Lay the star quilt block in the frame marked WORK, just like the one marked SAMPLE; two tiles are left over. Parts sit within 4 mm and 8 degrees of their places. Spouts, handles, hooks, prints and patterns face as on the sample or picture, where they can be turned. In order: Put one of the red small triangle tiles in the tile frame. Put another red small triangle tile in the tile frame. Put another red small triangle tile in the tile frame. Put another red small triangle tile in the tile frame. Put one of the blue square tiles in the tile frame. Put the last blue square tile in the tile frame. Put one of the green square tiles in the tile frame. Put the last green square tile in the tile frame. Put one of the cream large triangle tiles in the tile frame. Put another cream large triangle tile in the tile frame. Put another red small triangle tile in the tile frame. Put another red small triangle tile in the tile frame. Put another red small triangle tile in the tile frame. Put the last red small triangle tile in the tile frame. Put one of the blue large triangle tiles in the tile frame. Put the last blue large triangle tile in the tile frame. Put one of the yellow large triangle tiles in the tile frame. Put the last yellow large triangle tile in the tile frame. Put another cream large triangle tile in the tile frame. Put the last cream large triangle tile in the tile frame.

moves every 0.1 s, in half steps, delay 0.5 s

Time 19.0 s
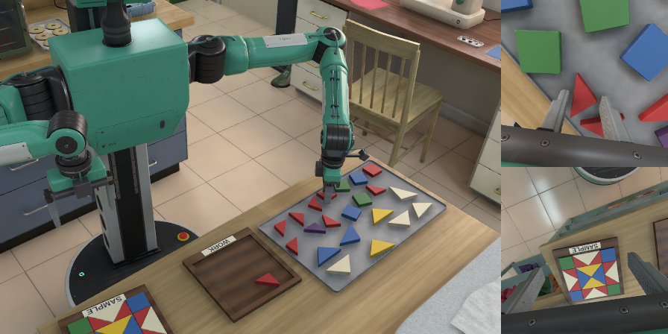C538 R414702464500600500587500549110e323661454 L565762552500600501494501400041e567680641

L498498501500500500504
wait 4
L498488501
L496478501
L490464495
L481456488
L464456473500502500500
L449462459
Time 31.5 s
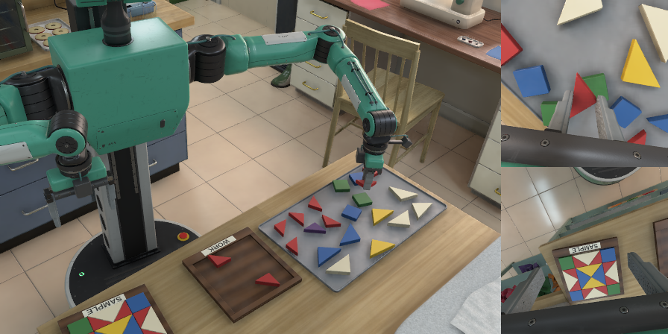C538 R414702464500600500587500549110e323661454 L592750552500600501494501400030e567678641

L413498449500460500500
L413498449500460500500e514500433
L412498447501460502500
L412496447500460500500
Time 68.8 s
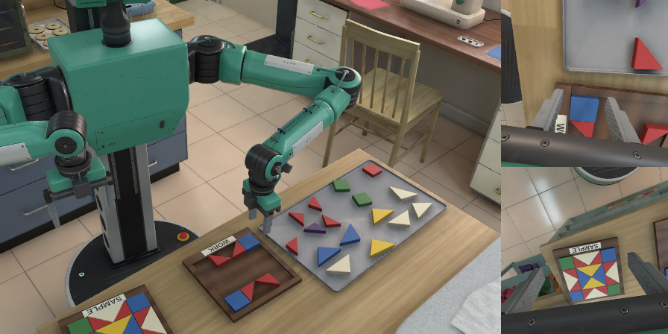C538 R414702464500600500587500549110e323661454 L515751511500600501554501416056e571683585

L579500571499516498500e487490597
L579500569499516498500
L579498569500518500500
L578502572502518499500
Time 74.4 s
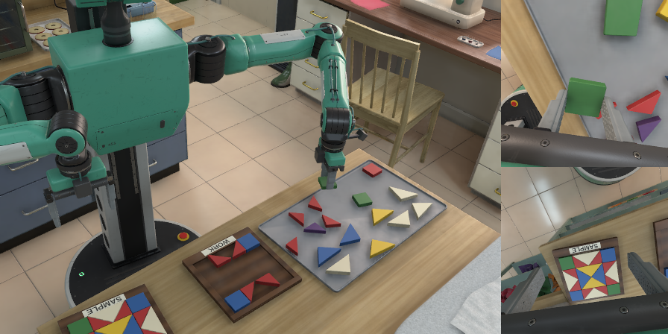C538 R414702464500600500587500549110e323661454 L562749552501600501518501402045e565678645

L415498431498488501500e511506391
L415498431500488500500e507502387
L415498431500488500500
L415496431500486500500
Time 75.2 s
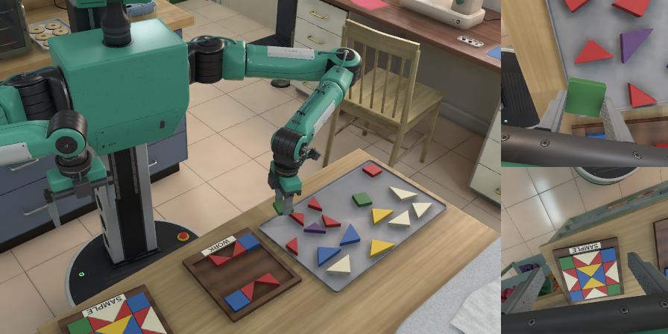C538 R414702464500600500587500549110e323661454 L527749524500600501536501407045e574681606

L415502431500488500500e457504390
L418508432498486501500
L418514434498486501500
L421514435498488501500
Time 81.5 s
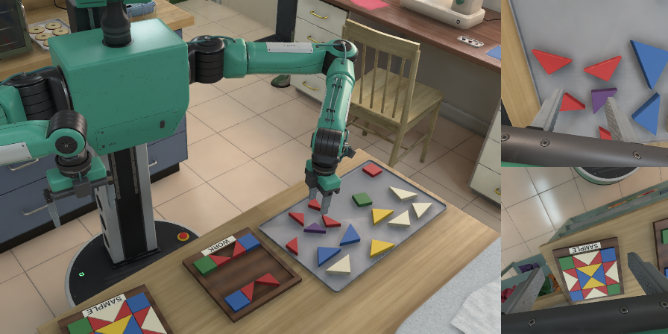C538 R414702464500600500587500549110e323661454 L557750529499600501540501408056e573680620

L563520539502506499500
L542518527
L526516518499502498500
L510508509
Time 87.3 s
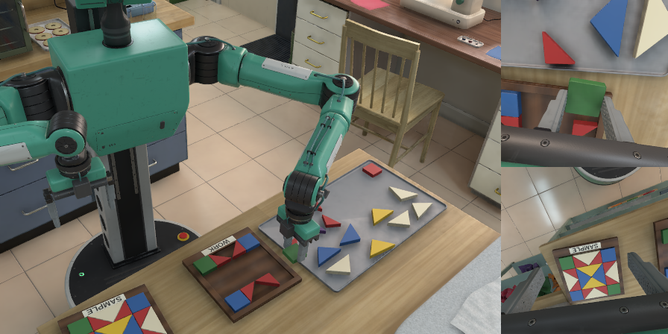C538 R414702464500600500587500549110e323661454 L533752483500600501558501418045e567683571

hold
hold
hold
hold
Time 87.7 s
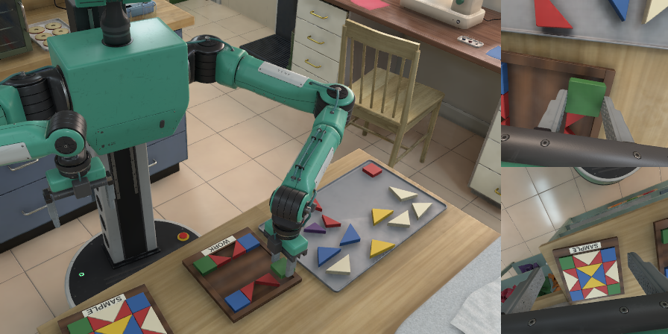C538 R414702464500600500587500549110e323661454 L527756475500600501560501420045e562685560

hold
L501498504
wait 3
L499504503
L499510503
L499514503
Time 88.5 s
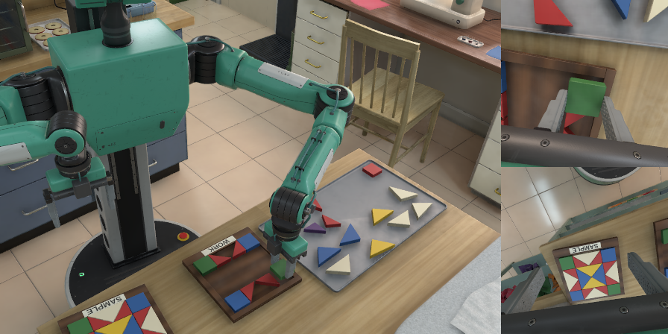C538 R414702464500600500587500549110e323661455 L527756475499600501560501420045e562686560

L498512501
L498510501
L497508499
L498508501
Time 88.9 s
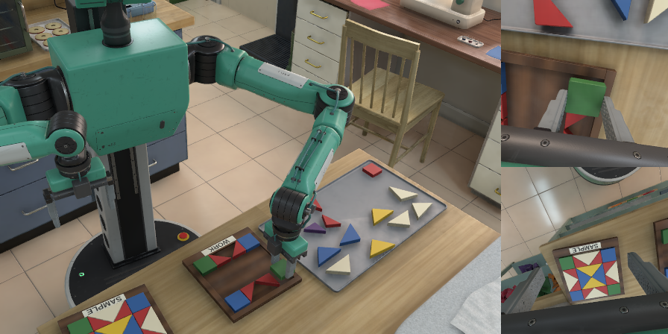C538 R414702464500600500587500549110e323661454 L527757475499600501560501420045e562686560

L499506503499500498500
L501506502
L503504501
L501504502
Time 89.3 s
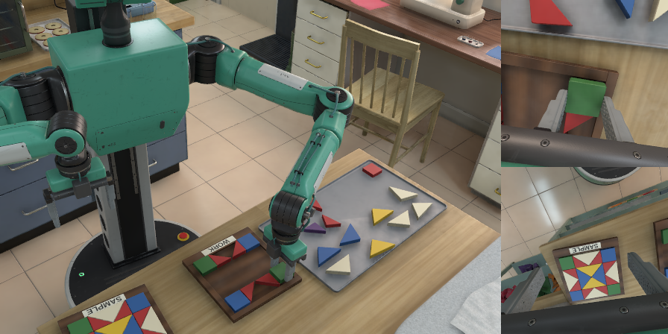C538 R414702464500600500587500549110e323661454 L526760475499600501560501420045e562687560

L501502502500500500510
L501500502500500500505
hold
hold
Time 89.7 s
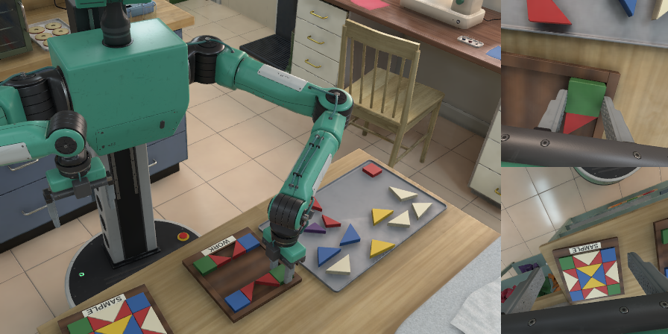C538 R414702464500600500587500549110e323661454 L526761475500600501560501420045e562688559

hold
hold
L499488503
L501478502
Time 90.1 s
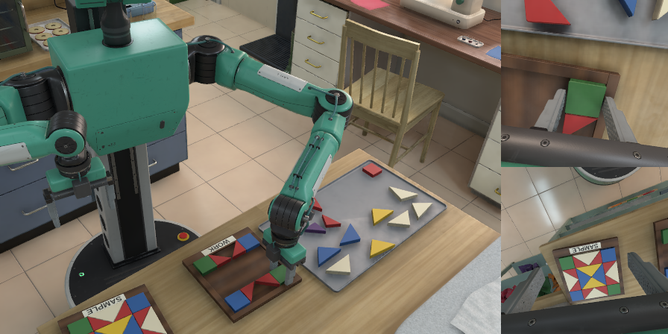C538 R414702464500600500587500549110e323661454 L527762475500600501560501420050e561689559

L509466507
L518460515
L537460525
L557466534500500500505e522476541
L579472546
L593476555
L599484560
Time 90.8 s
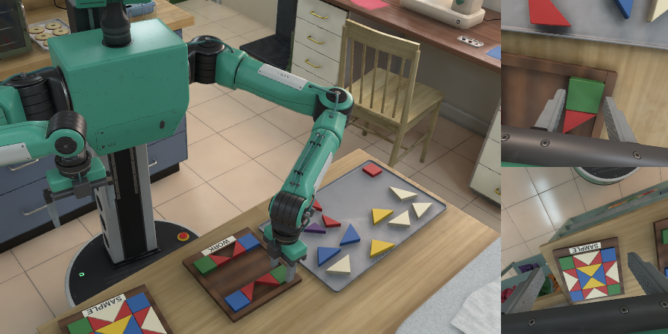C538 R414702464500600500587500549110e323661455 L527758475500600501560501420050e562687560

L601494561
L601500559e515496565
L601500559e512494562
L601498559e509496554
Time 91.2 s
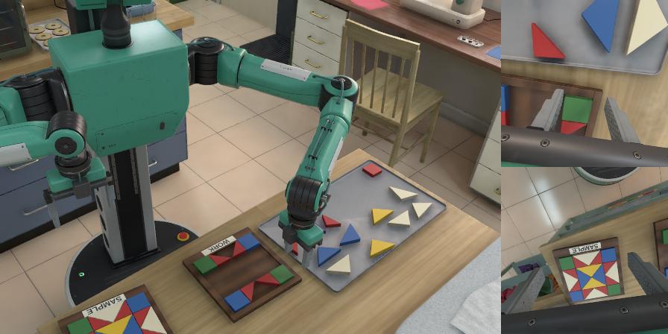C538 R414702464500600500587500549110e323662455 L539751482500600501561500420055e567683569

L599500560500498500500e507496555
L598498558
L598498558
L598502558
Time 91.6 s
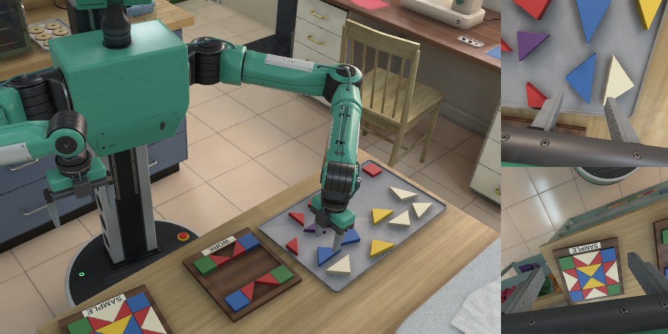C538 R414702464500600500587500549110e323661455 L559750494500600501560501420055e571682585

L598508558
L598512558e500500523
L596516558
L584518550
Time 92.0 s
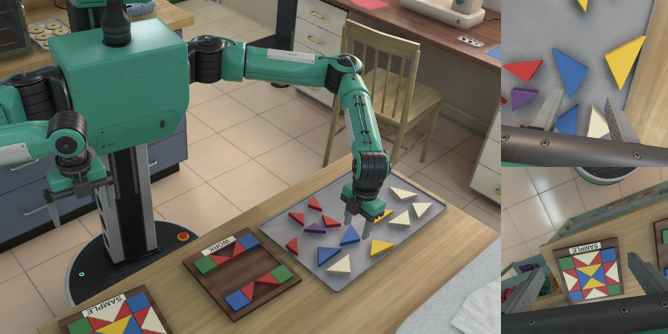C538 R414702464500600500587500549110e323661454 L581750506499600501561501421055e573681598

L568520539
L546518528
L526514518
L512508508
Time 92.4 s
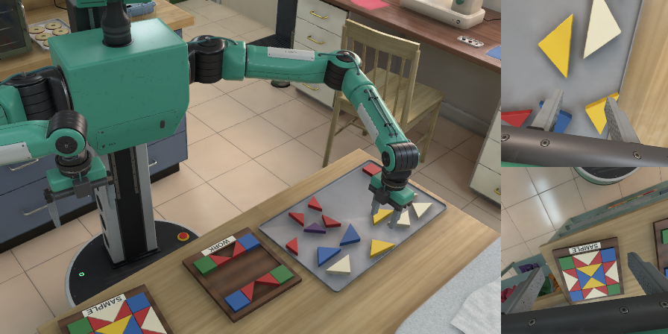C538 R414702464500600500587500549110e323661454 L602752517499600501561501421055e574681605

hold
hold
hold
hold
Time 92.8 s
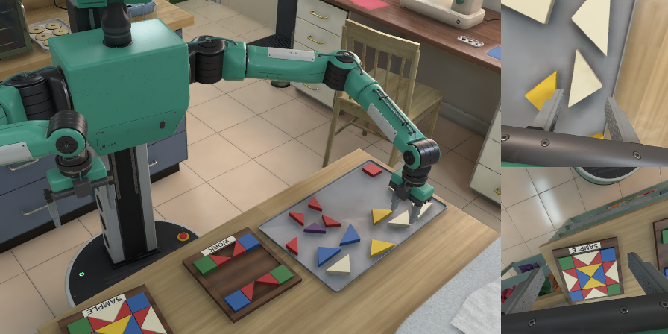C538 R414702464500600500587500549110e323661454 L617756526499600501561501421055e573683607

hold
L496496500
hold
hold
hold
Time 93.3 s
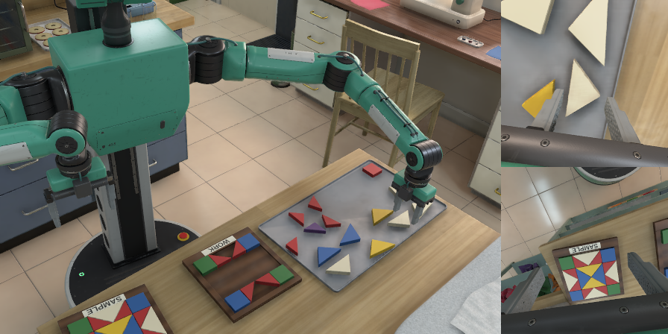C538 R414702464500600500587500549110e323661454 L618757527500600501561501421055e573684606

L498506501
L498516501
L498522501
L498522501
L498514501
L498504501
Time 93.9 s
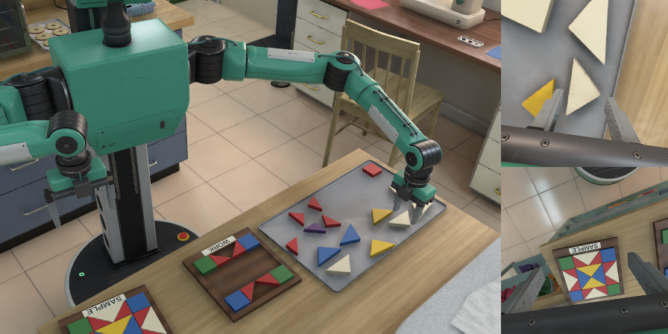C538 R414702464500600500587500549110e323661454 L618757527500600501561501421055e573683606

hold
L496498501500500500484
hold
hold
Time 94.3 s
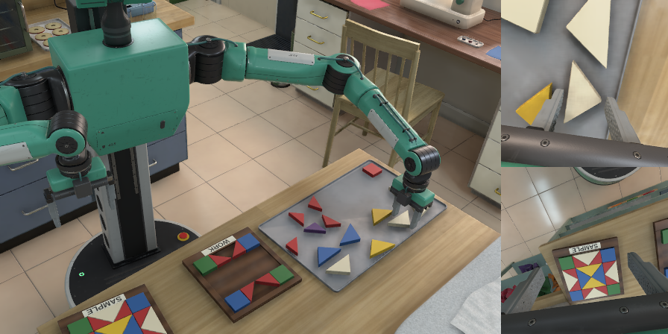C538 R414702464500600500587500549110e323661454 L618762527500600501561501421055e573685606

hold
L498498501500500500493
L498498501500500500504
hold
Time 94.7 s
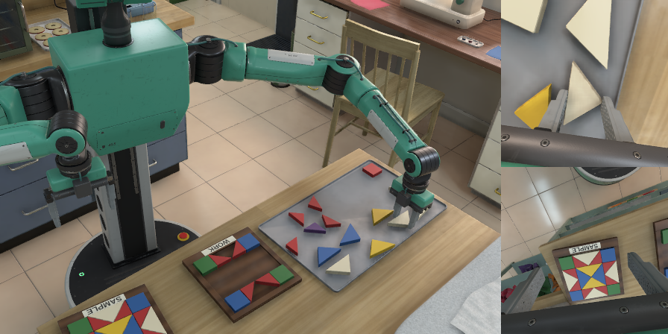C538 R414702464500600500587500549110e323661454 L618763527500600501561501421044e573686605

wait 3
L498488501
L496476500
L489462498500498500500e501482502
L478454491500494500500
L458454484500486500500
L437462474500478500500
L416468463500472500500
L401474456500466500500
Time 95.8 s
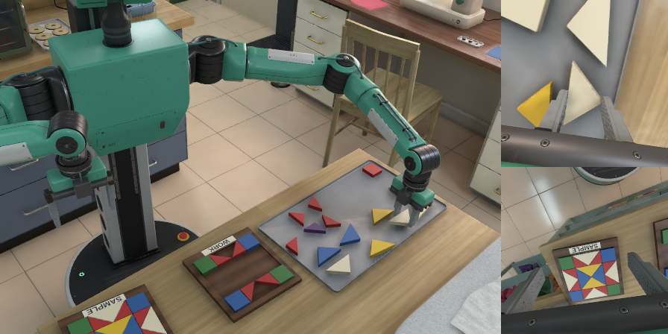C538 R414702464500600500587500549110e323661454 L618760526500600501561501421043e573685606

L393484452500464500500e501494474
L393492452501464502500e500492470
L391498453501464502500
L393498452500464500500
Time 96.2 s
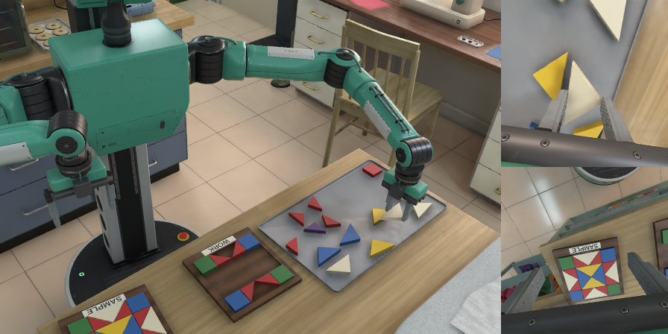C538 R414702464500600500587500549110e323661454 L608752522500600501570501429043e573681607

L391498453498462501500
L393496452498462501500
L393498452501462502500e493504441
L393498452501464502500e491498435
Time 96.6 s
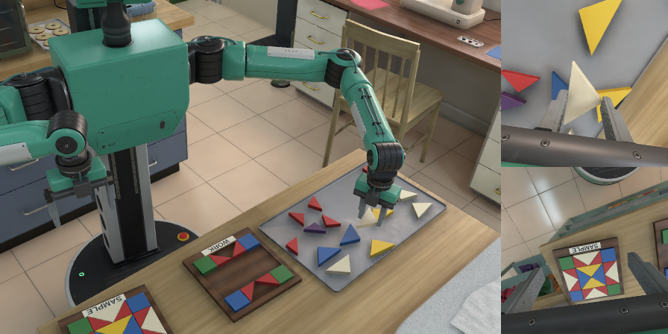C538 R414702464500600500587500549110e323661454 L586749512500600501586501449043e574680604

L393498452500464500500
L391498453500462500500
L394498454498462501500
L394498454498464501500
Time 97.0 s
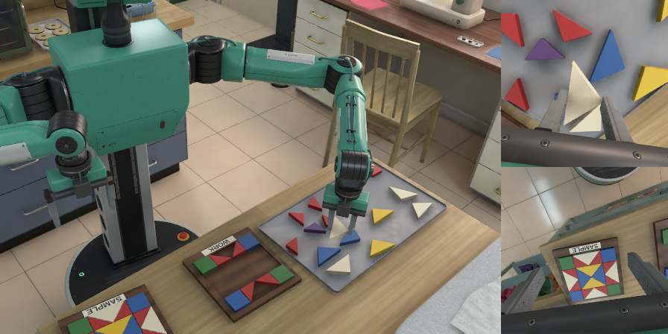C538 R414702464500600500587500549110e323661454 L564749502500600500596500474043e573681596

L395498453500464500500e473502420
L393498452500464500500
L393502452498462501500
L394506454498462501500
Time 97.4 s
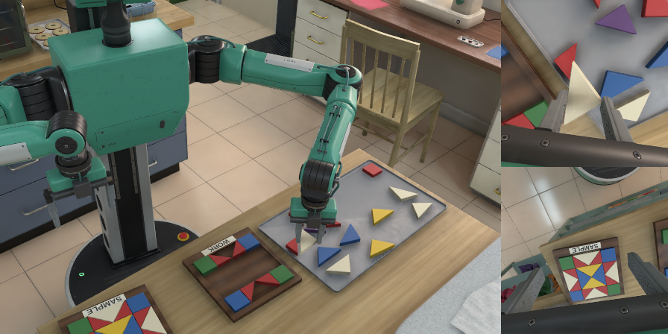C538 R414702464500600500587500549110e323661454 L542749492500600501600500500043e571682582

L394512454498462501500e449514414
L398514454500464500500e447512419
L411518460500470500500e449518431
L427520469498476501500e453518443
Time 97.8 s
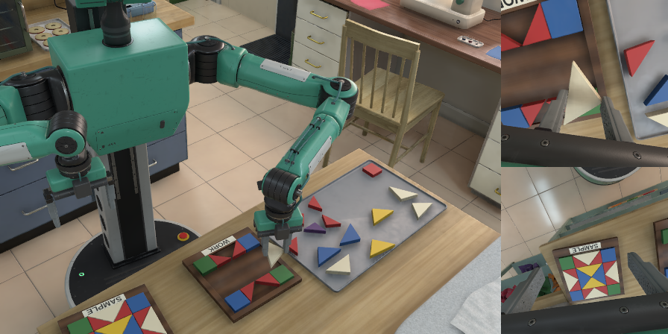C538 R414702464500600500587500549110e323661454 L520749482500600500597500526043e565683565

L452518479498482501500
L471514490498488501500
L486510497
hold
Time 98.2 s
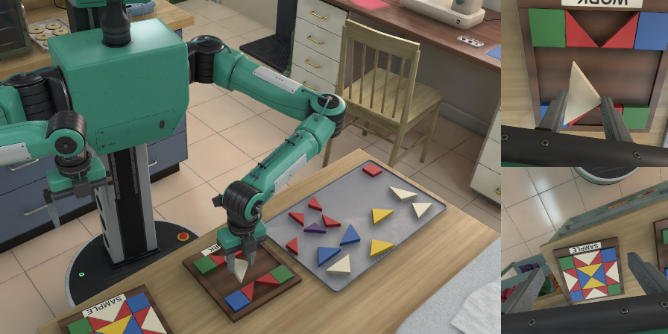C538 R414702464500600500587500549110e323661454 L498752472500600500586500550043e555685548

hold
hold
hold
hold
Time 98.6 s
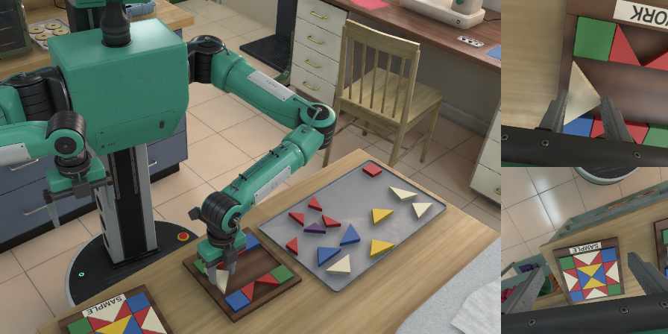C538 R414702464500600500587500549110e323661454 L488756468500600500580500560043e548688539

L503498503
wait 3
L501504504
L500512504
L500516504
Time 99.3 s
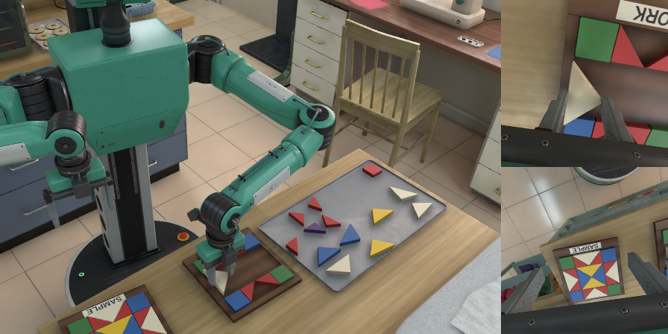C538 R414702464500600500587500549110e323661455 L489756467500600499580500560043e547689539

L499518503
L501514502
L501510502
L501506502
L499506503
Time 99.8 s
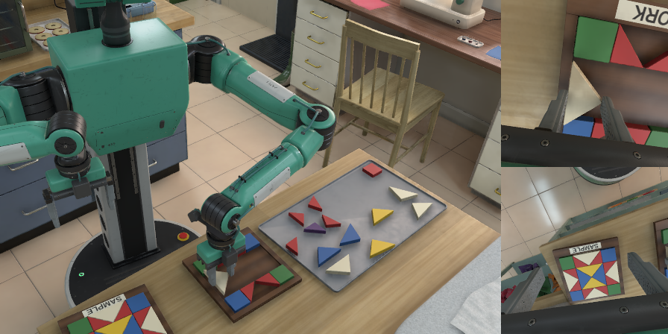C538 R414702464500600500587500549110e323661454 L489757468500600499580500560043e547690539

hold
L501502502500500500510
L501502502500500500505
hold
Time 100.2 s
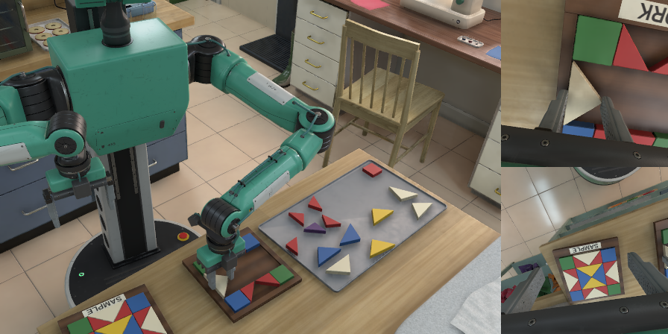C538 R414702464500600500587500549110e323661454 L489761468500600499580500560043e547691539

hold
hold
hold
L501488502
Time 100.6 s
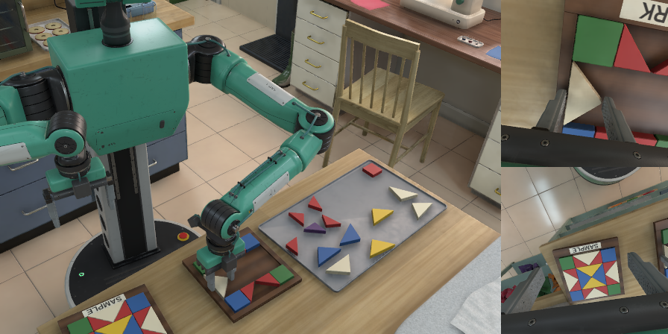C538 R414702464500600500587500549110e323661454 L488762468500600500580500560053e547692539

L501478504
L508466510500498500500
L519462516
L538462527500496500500
L554466538500494500506e541476547
L576468549500492500500e549478563
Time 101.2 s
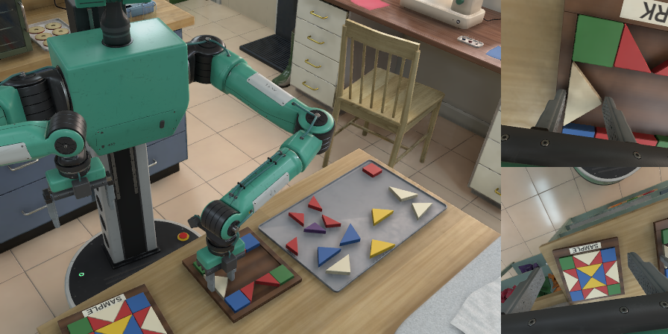C538 R414702464500600500587500549110e323661454 L488761468500600500580500560048e547692539

L590474559500490500500e555480580
L596484563501488502500
L596494565501488502500
L594500565500490500500
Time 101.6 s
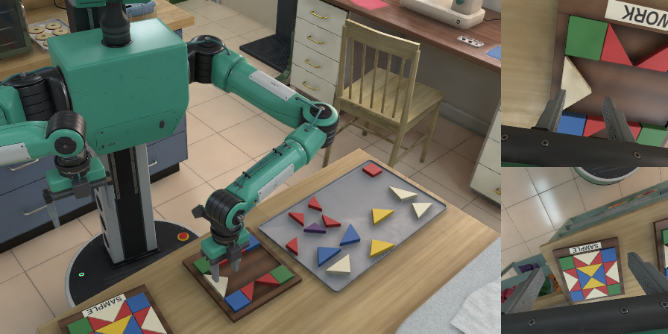C538 R414702464500600500587500549110e323661454 L492754470500600500579500561048e551689543

L594500564499490498500
L594498564502490499500e529488585
L594498564502490499500
L595498561500488500500
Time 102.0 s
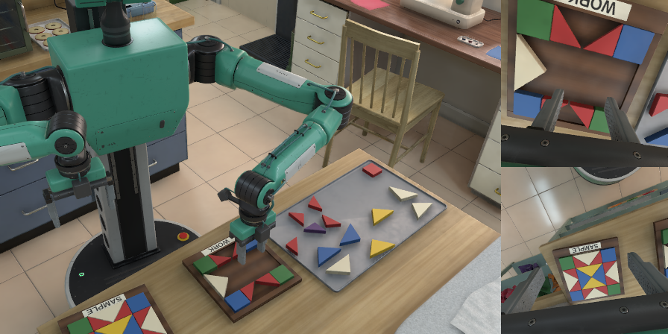C538 R414702464500600500587500549110e323661455 L510749481500600499575501567054e562684559

L596500563500488500500
L596500563500488500500
L594498564500490500500
L593498562500490500500e503492571
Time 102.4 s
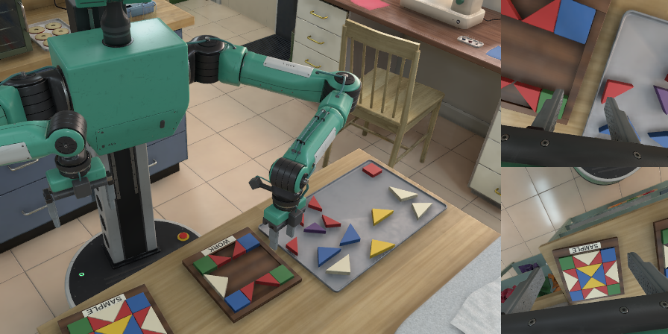C538 R414702464500600500587500549110e323661455 L527749493500600499570501571054e570684578

L594498564502490499500e501486566
L594498564501488497500
L594498564499488498500
L593498562500490500500
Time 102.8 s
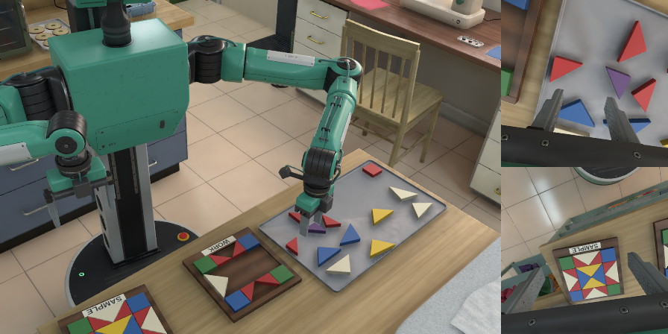C538 R414702464500600500587500549110e323661454 L550750507500600499563501578054e573683597

L591498562500490500500
L593498562500488500500
L593500562500488500500
L593502562502490499500e496494523
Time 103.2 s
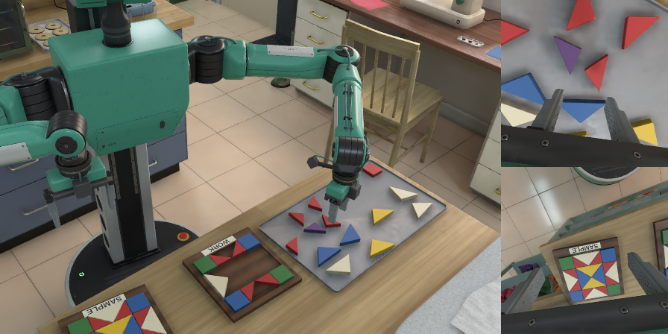C538 R414702464500600500587500549110e323661454 L570750520500600500557500582054e573681613

L591506562501490497500e496496518
L593510562499490498500e497500514
L589518561499490498500e500500506
L580518554500490500500e498504501
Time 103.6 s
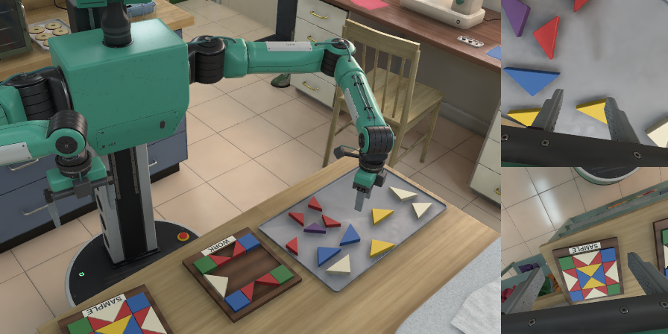C538 R414702464500600500587500549110e323661454 L590750533499600499550501586054e572681624

L565518542500492500500e502506493
L543518531501494497500
L526514518501496497500
L510506509
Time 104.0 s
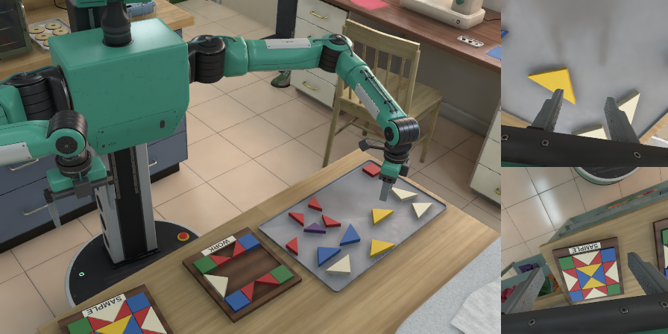C538 R414702464500600500587500549110e323661454 L609751546499600500544501590054e571680629

hold
hold
hold
hold
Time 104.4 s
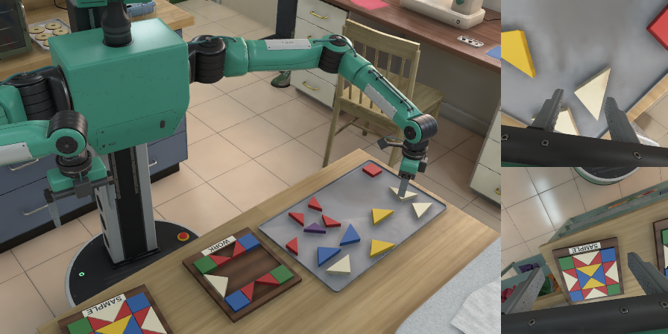C538 R414702464500600500587500549110e323661454 L624756555499600500538500592054e571681629

L496498500
L495498498
hold
L496496500
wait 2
